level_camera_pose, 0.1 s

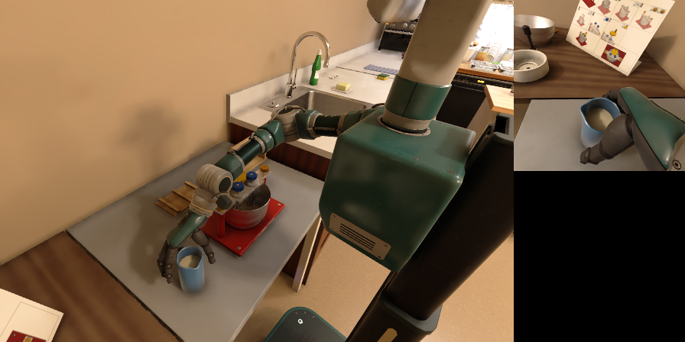R -124 559 360, 20 91 -37, -87 -1 -50, 90, tips 15 -7 124, 21 99 125, 4 98 125, -12 98 122, -28 99 105. Base. Camera 627, 4 58 81, 100 -7 0
R469640340520591463413499450090t500500500i500500500m500500500r500500500l500500500 B500500500

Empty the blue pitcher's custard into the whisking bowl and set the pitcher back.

R469638340520591463413499450088t500502500i500499500m500501500
